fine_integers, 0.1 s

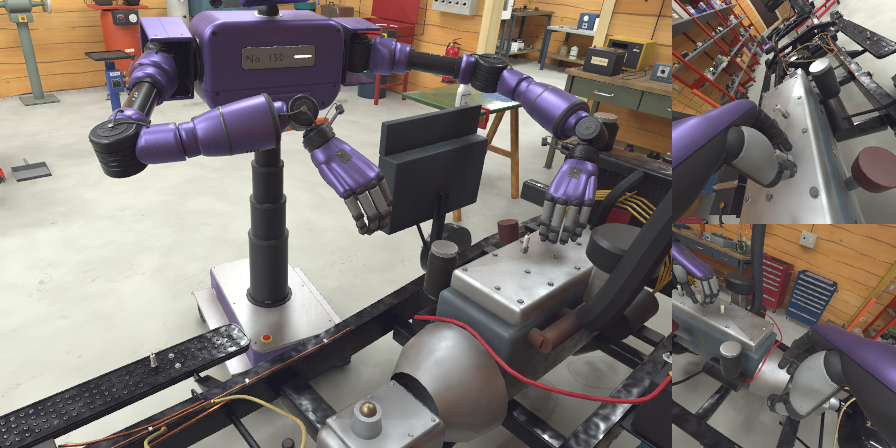R 713 34 1019, -5 31 -95, 96 27 3, 66, tips 26 36 218, 37 128 220, 7 128 219, -22 129 212, -48 132 191. L 857 644 900, 1 -1 -100, -50 87 -1, 26, tips 26 -56 218, 36 -108 219, 7 -108 219, -22 -109 213, -48 -112 191. Camera 1799 -674 1677, -77 43 -47, 46 88 5
71347,3384,101900,-17376,-23144,-3149,6568,2630,3605,21788,3655,12793,21970,683,12792,21931,-2185,12885,21248,-4766,13212,19115,85665,64361,90034,-8040,30258,-152,2575,2616,-5601,21754,3644,-10804,21905,669,-10789,21937,-2165,-10872,21255,-4801,-11179,19070

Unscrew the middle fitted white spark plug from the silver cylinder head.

71340,3399,101912,-17362,-23144,-3130,6615,2632,3545,21754,3638,12706,21995,657,12781,21960,-2183,12882,21244,-4770,13225,19116,85592,64457,89913,-8126,30339,-30,2565,2633,-5551,21698,3643,-10806,21903,669,-10793,21875,-2164,-10793,21251,-4799,-11179,19067
